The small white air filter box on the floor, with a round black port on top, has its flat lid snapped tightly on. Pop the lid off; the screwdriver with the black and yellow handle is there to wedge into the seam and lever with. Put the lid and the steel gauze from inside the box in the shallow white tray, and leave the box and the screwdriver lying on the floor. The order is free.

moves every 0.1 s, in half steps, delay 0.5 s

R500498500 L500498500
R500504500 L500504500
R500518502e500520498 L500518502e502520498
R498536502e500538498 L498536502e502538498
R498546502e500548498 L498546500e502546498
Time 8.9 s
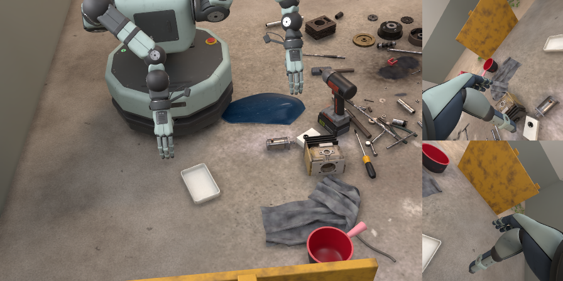C545 R447752499500600501504501400081t513490603i518589604m503590605r489590602e402664560 L548748558500600500495500600081t513510603i518411604m503411605r489410602e517644593

R500546500e502546498 L500544500e504546498
R500538500e502542500 L500538502e500542500
R500524500e500532502 L500524502e492532501
hold
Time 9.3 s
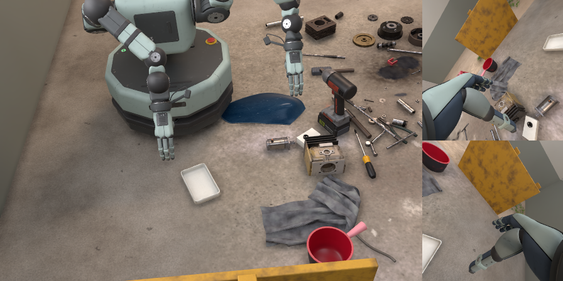C545 R447756499499600501504501400081t513490603i518589604m503590605r489590602e402668560 L548753558500600500495500600081t513510603i518411604m503411605r489410602e517648592

hold
hold
hold
hold
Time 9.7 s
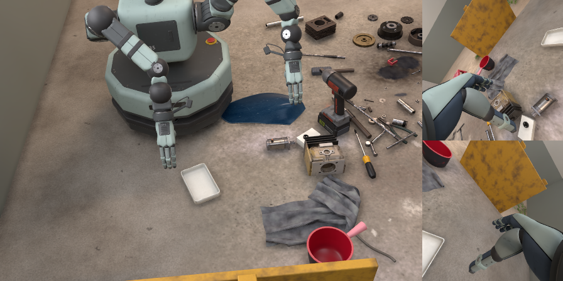C545 R447765499499600501504501400081t513490603i518589604m503590605r489590602e402676560 L548761558500600500495500600081t513510603i518411604m503411605r489410602e517656593

hold
Lr500506501
Li501500500m501500500r500528499
Li502500500r501552479
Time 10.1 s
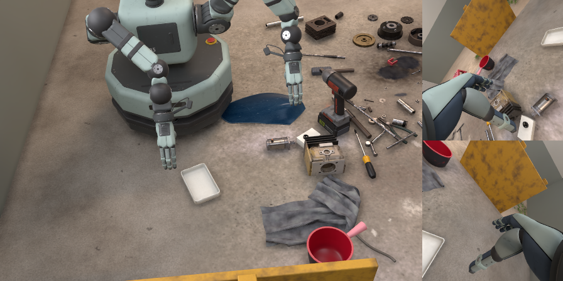C545 R447764499500600501504501400081t513490603i518589604m503590605r489590602e402677560 L548761558500600500495500600081t513510603i518411604m503411605r489410602e517657593

Lm502500500r502549457
Lr500529458
Lr500507472
Lr501499491
Lr501499496
R484502501t500503501i500497501m500497500r500497500 L513504491498490500500t500497501i500506501m500503500
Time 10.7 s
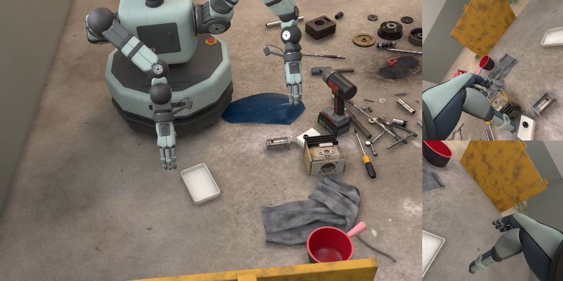C545 R447764499500600501504501400081t513490603i518589604m503590605r489590602e402677560 L548761558500600500495500600081t513510603i519411604m504411605r492450594e517657593

R450512501498500500500t500506501i500494501m500493500r500493500 L545520474496470502500t500494501i500509501m500507500
R424520501496500500500t500509501i500491501m500490500r500491500 L568532460494456503500t500491501i500511501m500510500
R414522500496500500500t500511500i500490500m500489500r500490500 L576536457492450503500t500489501i500511500m500511500
R413522502496500500500t500511500i500490500m500489500r500489500 L578536455492448503500t500489500i500511500m500511500
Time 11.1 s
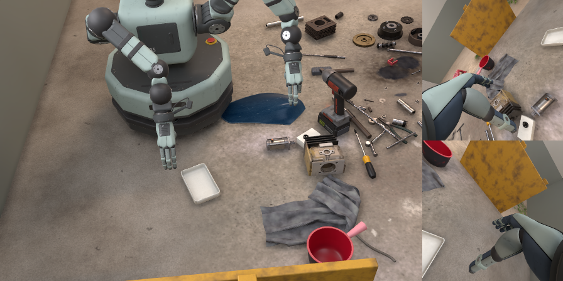C545 R447764499500600501504501400081t513490603i518589604m503590605r489590602e402677560 L548761558500600500495500600081t513511603i520411604m505411605r491466557e517657593

R413522502496500500500t500511500i500489500m500489500r500489500 L578536455492448503500t500489500i500504500m500511500
R414522500496500500500t500510500i500495500m500497500r500494500 L576536455492448503500t500495500i500504500m500505500
R414522500496500500500t500501500i500501500r500499500 L576536455492448503500t500496500i500503500m500505500
R415522502t500502500i500499500m500498500r500499500 L578536455492448501500t500497500i500502500m500502500
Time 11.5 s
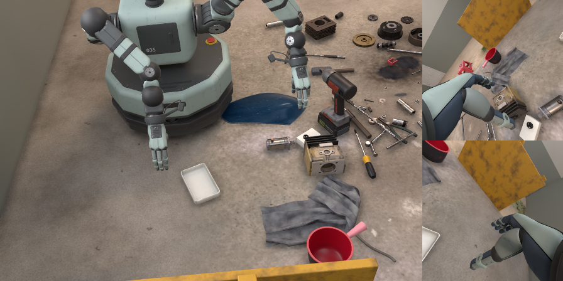C545 R435768499500600499504499400072t513497605i518581606m503582605r490582602e392675559 L559766552498600497473502596071t513503605i520421606m505418605r492466556e522663588

R415520502496500500500t500507500i500495500r500498500 L578536455492448501500t501483498i500507499m500508498r500500498
R414520500t501525496i500484499m500492499 L576534455492448503500t500499500i500501500m500501500r500501500
R414522500496502500500t499500500i500499500m500499500 L576534455492448503500t500501500
R414522500496502500500t500494500i500502500m500499500r500499500 L576536457492448501500r500500501
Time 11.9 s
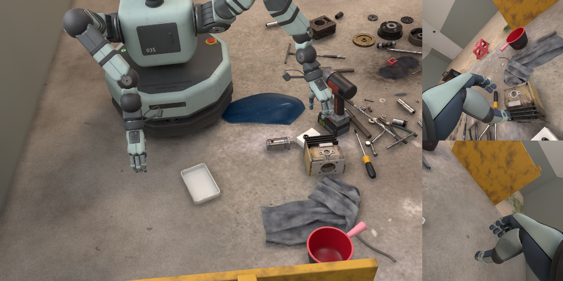C545 R417772499500600496504496400050t513509605i518571605m503572605r490571602e379674558 L575774542498600491439506579051t513493605i520429606m505429605r492466556e527672580

R415522502496500500500i500507500m500502500e429520510 L574540459492448501500
R430518502 L568542464492452503500
R464510501i500501500 L559546473492460503500
Rt500499500 L549552486490468501500
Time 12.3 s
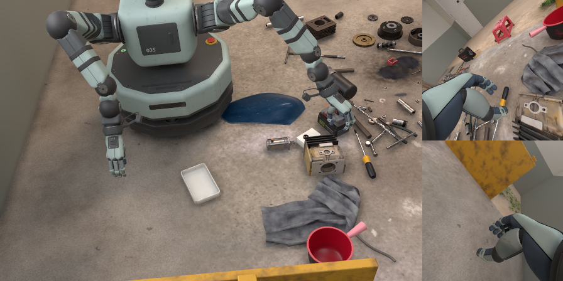C545 R399777498500600494504494400031t513522604i518563605m503568605r490570602e366676559 L592782533499599484414508551039t513485604i520434605m505434605r492466555e531685574

L538558499488474499500
L529562511486480497500
L520566518486486497500
L516568522486490497500
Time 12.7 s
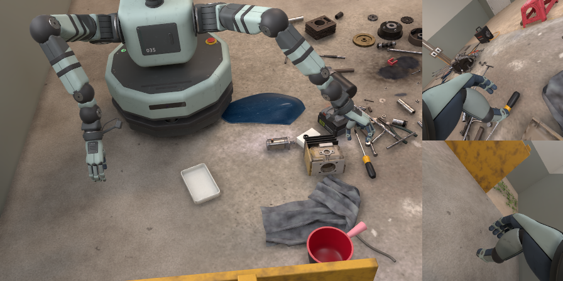C545 R383781499500600492504492400045t513511604i518569605m503569605r490569602e354679561 L607791524504598479402507517045t513490605i520432605m505432605r492466556e536703569

L514564523486492497500
L510550519488494499500
R498500502 L507530511492496499500
L504512504
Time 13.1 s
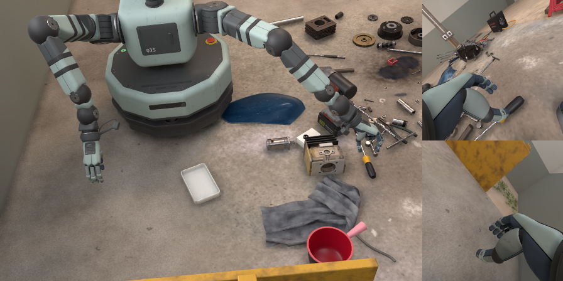C545 R383781499500600492504492400046t513510604i518569605m503569605r490569602e355679561 L615804524508596472400508499045t513490605i520432605m505432605r492466556e539720570

hold
R500498500
hold
hold
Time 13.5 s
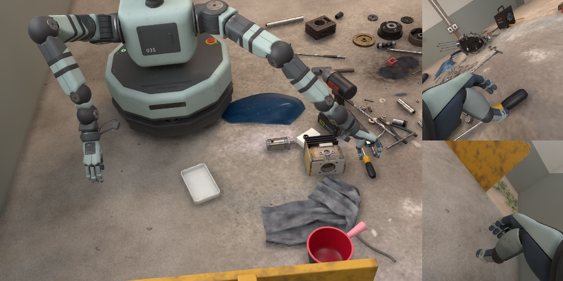C545 R383781499500600492504492400046t513510604i518569605m503569605r490569602e355679561 L618816528511593464401509493045t513490605i520432605m505432605r492466556e540731573

hold
hold
L498494500
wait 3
L498520504
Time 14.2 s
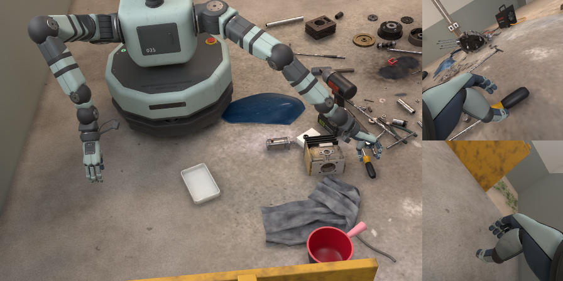C545 R383781499500600492504492400046t513510604i518569605m503569605r490569602e354679561 L618817529512592464401510492045t513490605i520432605m505432605r492466556e540732574

L495540508
L495542506
L500528502
L500514502
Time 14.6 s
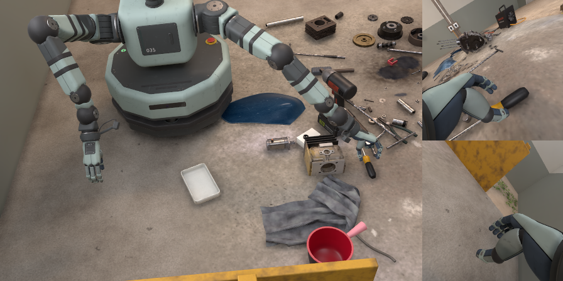C545 R383781499500600492504492400046t513510604i518569605m503569605r490569602e354679561 L618817528512592464401510492045t513490605i520432605m505432605r492466556e540731573

hold
hold
Lt499497500i500502500m500502500
Lt499494500i500505500m500505500
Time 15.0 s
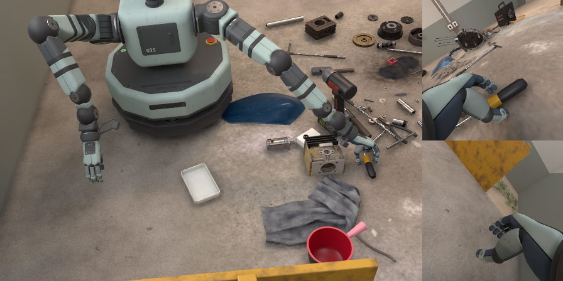C545 R383781499500600492504492400046t513510604i518569605m503569605r490569602e354679561 L618825529512592464401510493045t513490605i520432605m505432605r492466556e539741576

L500502502
Li500505500m500505500
Lt500495500i500505500m500505500
L500502502i500505500m500505500
Lt500499500i500506500m500505500
Li500506500m500505500
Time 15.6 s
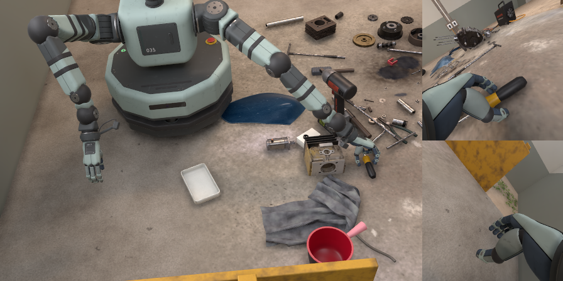C545 R383781499500600492504492400046t513510604i518569605m503569605r490569602e354679561 L618825529511592463401509493041t513489605i520435606m505435605r492466556e539742576

Li500506500m500505500
Li500506500m500505500
Li500506500m500505500
Li500506500m500505500
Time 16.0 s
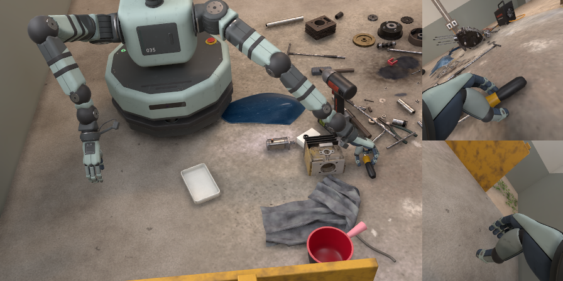C545 R383781499500600492504492400046t513510604i518569605m503569605r490569602e355679561 L618825529511592463401509493036t513489605i520441606m505440605r492466556e539742576

Li500507500m500505500
Li500507500m500505500
Li500507499m500505500
Li500502499m500505500
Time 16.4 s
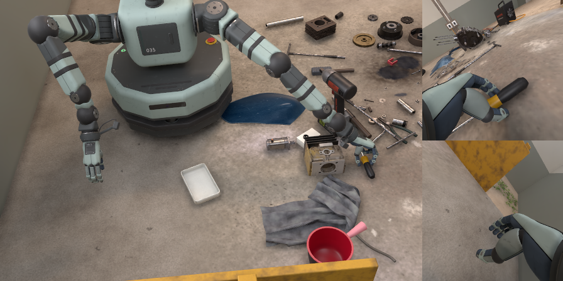C545 R383781499500600492504492400046t513510604i518569605m503569605r490569602e355679561 L618825529511592463401509493030t513489605i520447606m505446605r492466556e539742576

Lt500496500i500502499
Lt500487499i499506498m500503498r500500499
Lt501479496i497511496m499506496r500500497
Lt501473494i496513495m499508495
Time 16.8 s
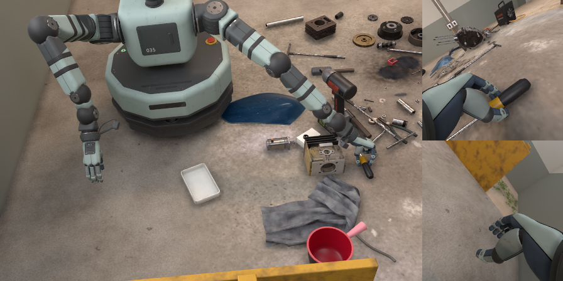C545 R383781499500600492504492400046t513510604i518569605m503569605r490569602e355679561 L618825529511592463401509493024t513489605i520454607m505452605r492466556e539742576

Lt502474494
Lt502473494i497514495m499509496r500500498
L500504502r500500498
Lt502474494r500500498
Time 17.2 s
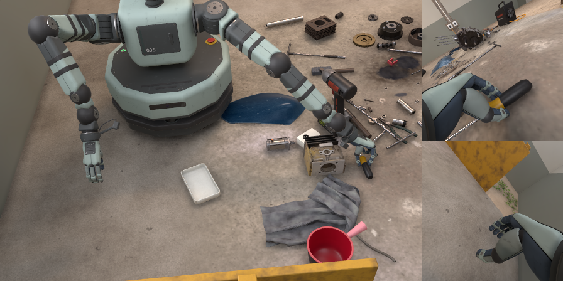C545 R383781499500600492504492400046t513510604i518569605m503569605r490569602e355679561 L618825529512592463401509492021t513489605i521455606m505455605r492466555e539742576

L500506504
Lt503473494r500500498
hold
hold
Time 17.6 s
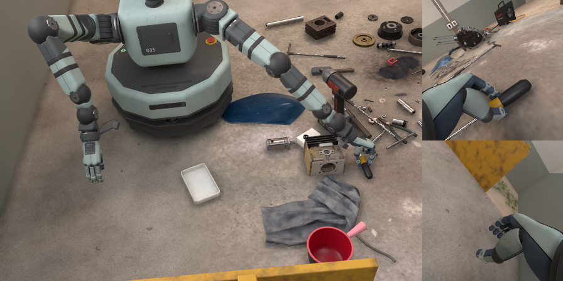C545 R383781499500600492504492400046t513510604i518569605m503569605r490569602e355679561 L618825529511592463401509493019t512487605i521456606m504456605r492466552e539742576

L498508504t504473494r500499498
hold
Li493512494
hold
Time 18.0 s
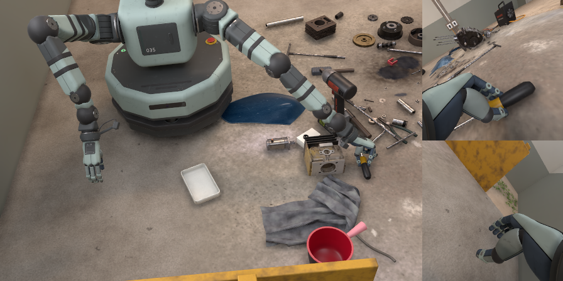C545 R383781499500600492504492400046t513510604i518569605m503569605r490569602e355679561 L618825529511592463401509493018t512488605i523458605m503456605r492466549e539743576

Li493513494r500499499
hold
L498506504
L498496502
L498484500
L500472498
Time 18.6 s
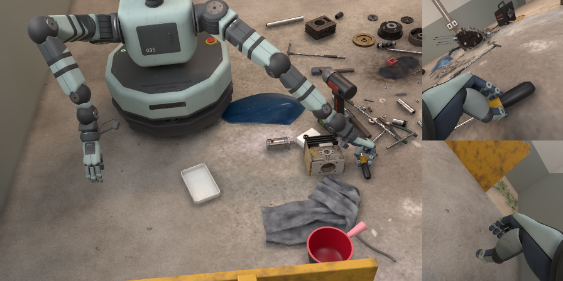C545 R383781499500600492504492400046t513510604i518569605m503569605r490569602e355679561 L618825529511592463401509493018t512488605i522458605m503456605r492465548e539743577

L501462494t504480496i498511495m502506496
L499446484m502505497
L496430474t504479496i498512495m501505497
L495420469t503477495i497514494
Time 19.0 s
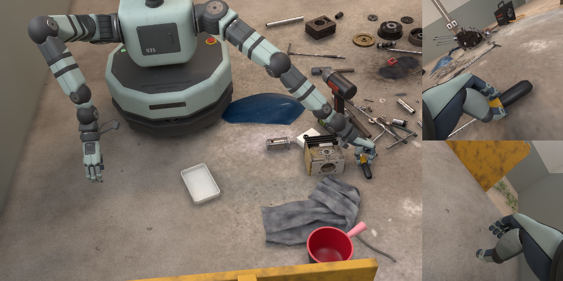C545 R383781499500600492504492400046t513510604i518569605m503569605r490569602e355679561 L618824529511592464401509493019t512488605i519456606m503456605r492464547e539740575

L495422467t503475494i496515494m499507497
L495426469t503474493i494516493m499508496
L494434473t505474494i493516493
L496454482
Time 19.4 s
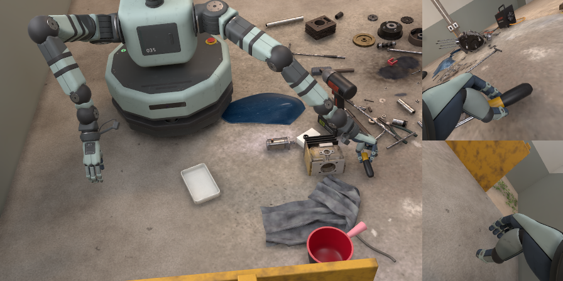C545 R383781499500600492504492400046t513510604i518569605m503569605r490569602e354679561 L618814526512592464401510492019t513487605i520456606m506456605r492464547e540729572

L499476492
L500490498
hold
hold
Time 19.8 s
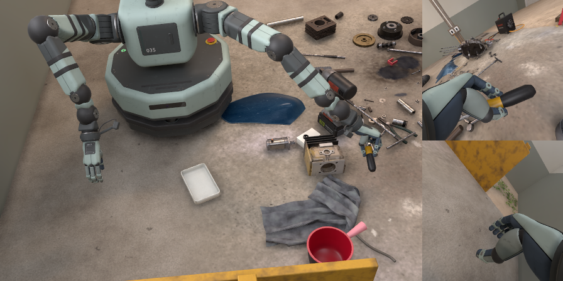C545 R383781499500600492504492400046t513510604i518569605m503569605r490569602e354679561 L616799519512592464401509492018t511487605i522457606m505455605r492464547e539717570

hold
L472490481498512500500
L441482461498524502500t506474494
L428474449498530502500
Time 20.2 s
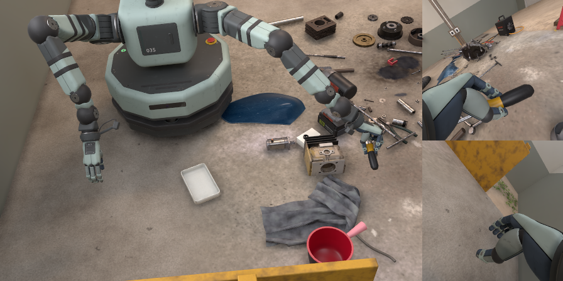C545 R383781499500600492504492400046t513510604i518569605m503569605r490569602e354679561 L616796518512592464401509492018t512487605i520456606m505456605r492464547e538715570

L428478453498530502500e477462486
L424482457498528504500e475464486
L417486460498528504500
L409490466498528504500
L402496471498530504500
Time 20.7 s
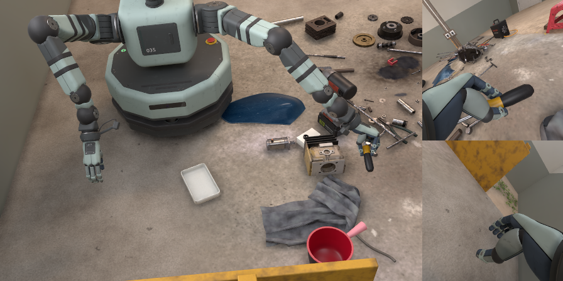C545 R383781499500600492504492400046t513510604i518569605m503569605r490569602e354679561 L608794512507592462400509503018t512487605i520456606m505456605r492464547e536709568

L400496475498530502500
L398500477498528502500
L394500478498528504500
L396500478498528504500
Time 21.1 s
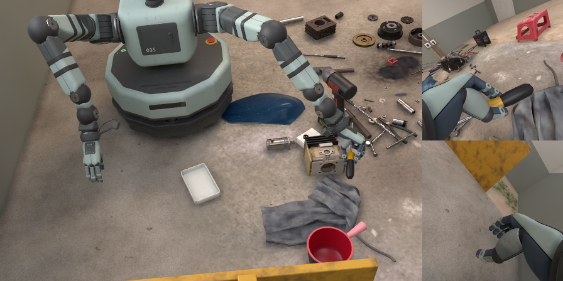C545 R383781499500600492504492400046t513510604i518569605m503569605r490569602e355679560 L591792503497592460403507524018t513487605i520456606m505456605r492464547e531701566

L396500476498528504500
L396502476498530504500
L396502476498530504500
L396502476498528504500
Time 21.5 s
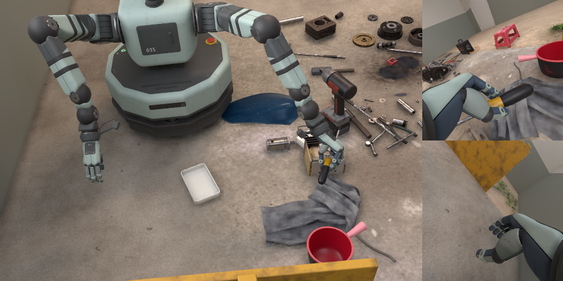C545 R383781499500600492504492400046t513510604i518569605m503569605r490569602e355679560 L569792498487591461410506544018t513487605i520456606m505456605r492464547e525695563

L396504478498526504500e458502480
L395504480498526502500
L395506484498526502500
L395506484498524504500
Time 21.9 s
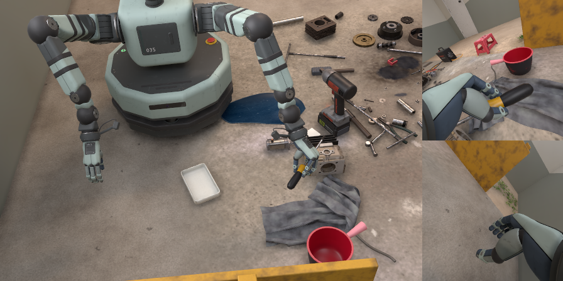C545 R383781499500600492504492400046t513510604i518569605m503569605r490569602e355679560 L547792493476590463421505562018t513487605i520456606m505456605r492464547e519693561

L395510486500524504500
L393512488500522502500
L394512490498522502500
L394514492498520504500
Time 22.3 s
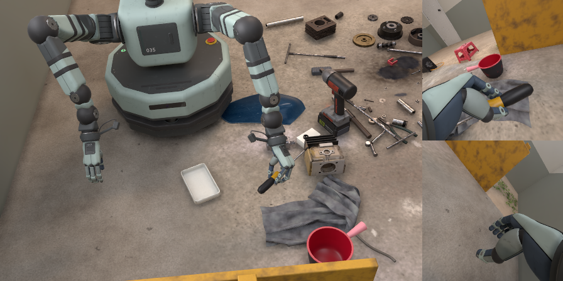C545 R383781499500600492504492400046t513510604i518569605m503569605r490569602e355679561 L524794488468589467435504576018t513487605i520456606m505456605r492464547e510693557

L394514492498520504500t505474493m500506497
L392512490498520502500
L394512490498520502500
L394514490500520502500
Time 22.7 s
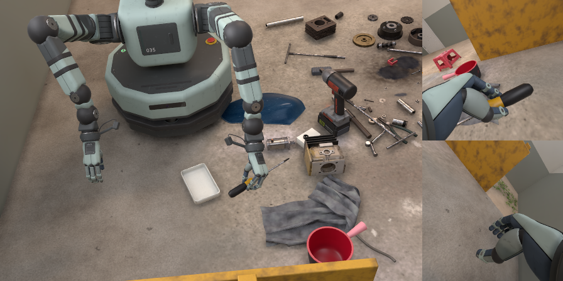C545 R383781499500600492504492400046t513510604i518569605m503569605r490569602e355679561 L501796485461588473449504586018t513487605i520456606m505456605r492464547e501695554

L398516493500520502500
L400518491498518502500
L412528494498514502500
L426538495500510502500
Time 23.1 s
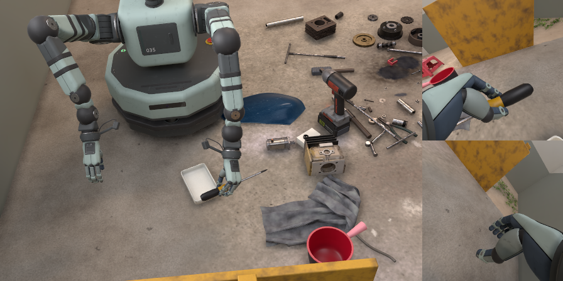C545 R383781499500600492504492400046t513510604i518569605m503569605r490569602e355679561 L478799483456587478462504592018t513487605i520456606m506456605r492464547e492699551

L444552497500506502500
L456560498
L466564499
L472558499498500500500
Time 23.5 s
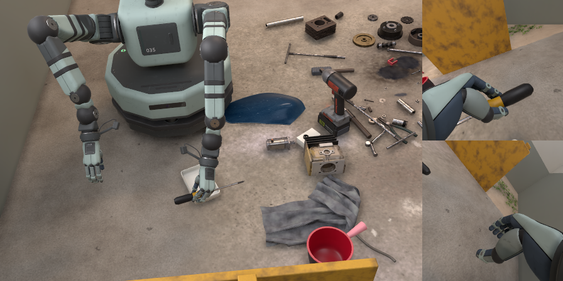C545 R383781499500600492504492400046t513510604i518569605m503569605r490569602e354679561 L457804481452586484475505597018t513487605i520456606m506456605r492464547e482706550

L484544501
L496528500t504480496i497512495m499505498
L500514500t501493499i499504498m500502499
Lt500501500i500499500m500499500
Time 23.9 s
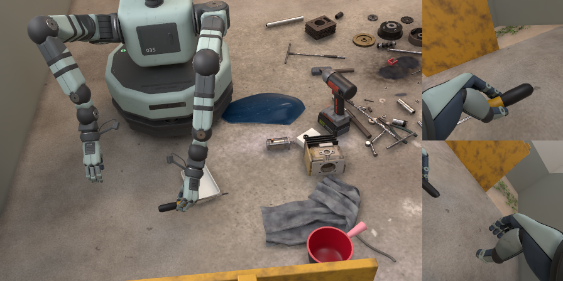C545 R383781499500600492504492400046t513510604i518569605m503569605r490569602e354679561 L445815480451586486479504598018t513487605i520456606m506456605r492464547e477720549

hold
Lt500501500m500499500
Li499499501m500499500
Lt500502499i499497500m500497499
